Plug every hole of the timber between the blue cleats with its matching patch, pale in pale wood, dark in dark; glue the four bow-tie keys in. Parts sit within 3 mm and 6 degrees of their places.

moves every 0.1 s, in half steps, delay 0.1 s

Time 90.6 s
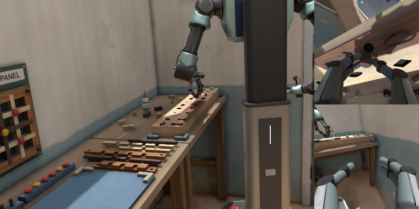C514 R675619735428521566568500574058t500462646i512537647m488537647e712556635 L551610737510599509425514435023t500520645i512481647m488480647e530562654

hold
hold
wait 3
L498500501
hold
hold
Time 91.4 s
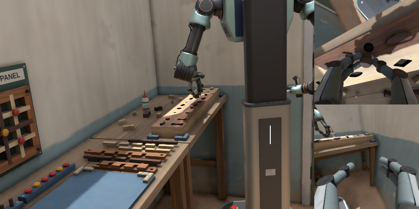C514 R675619735428521566568500574058t500462646i512537647m488537647e712556635 L551611737510599509425513435023t500520645i512481647m488480647e530562654

hold
L507504488501500498500
L515510479503500497500
L516514477503500497500
L514516482
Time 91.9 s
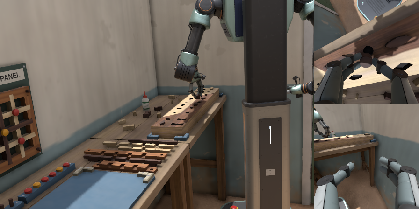C514 R675619735428521566568500574058t500462646i512537647m488537647e712556635 L553612735512599510425515435023t500520645i512481647m488480647e531562652

L509516489
L503514495499500498500
L500512500
L498510501
L497506497
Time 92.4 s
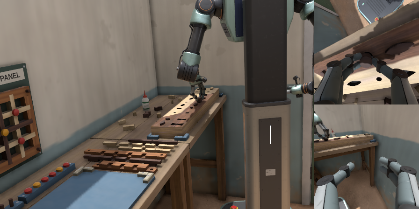C514 R675619735428521566568500574058t500462646i512537647m488537647e712556635 L554616733513599510426516435023t500520645i512481647m488480647e534562649

L496502495t500495499m500506498
L496502495497500505500
L497504497494500508500
L501506502489500513500
L504508505484500517500
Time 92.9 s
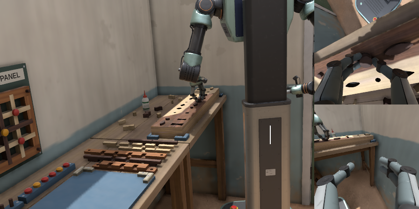C514 R675619734428521566568500574058t500462646i512537647m488537647e712556635 L554617732509599508425512435022t500520646i512481647m488480647e536563649

L503510503489500513500
L501508502
L500504500
L500504500500500500500
hold
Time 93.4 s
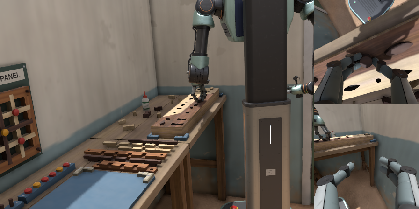C514 R675619734428521566568500574058t500462646i512537647m488537647e712556635 L555619733502600502424502435022t500520646i512481647m488481647e547567653

hold
Lt500496499i500504499m500504499
Lt500498500i500501500m500501500
Lt500501500i500499500m500499500
L498500501t500502500i500498500m500498500
